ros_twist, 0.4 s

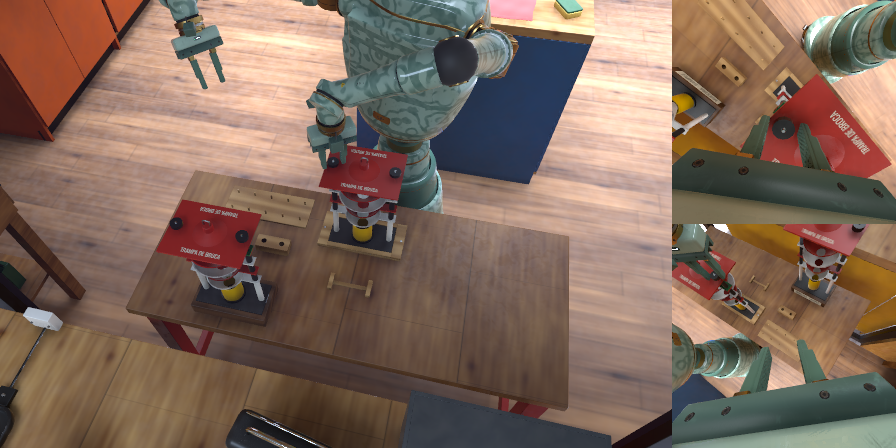R 488 -288 465, 20 49 -85, 93 -37 0, 36. L 424 40 327, -1 0 -100, -83 55 1, 40. Base. Camera 1120 629 1365, -43 -37 -82, -61 79 -3

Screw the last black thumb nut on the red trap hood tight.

right_twist: {linear: {x: 0.000, y: 0.000, z: 0.000}, angular: {x: 0.00, y: 0.00, z: 0.00}}
right_gripper: {position: 0.036}
left_twist: {linear: {x: -0.001, y: 0.001, z: -0.001}, angular: {x: 0.00, y: 0.00, z: 0.01}}
left_gripper: {position: 0.022}
cmd_vel: {linear: {x: 0.000, y: 0.000}, angular: {z: 0.000}}
